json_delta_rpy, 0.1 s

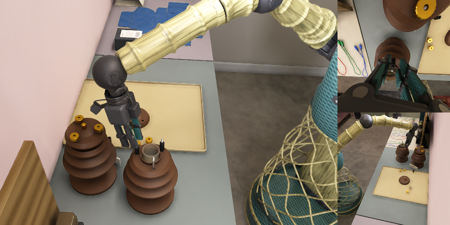R 948 -162 1063, -14 16 -98, -74 -67 0, 23. Base. Camera 1189 420 1765, -39 -62 -69, -87 49 5

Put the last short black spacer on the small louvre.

{"arm": {"position": {"x": -0.4, "y": -13.0, "z": 15.3}, "rotation": {"roll": 0.0, "pitch": -0.1, "yaw": -3.0}}}
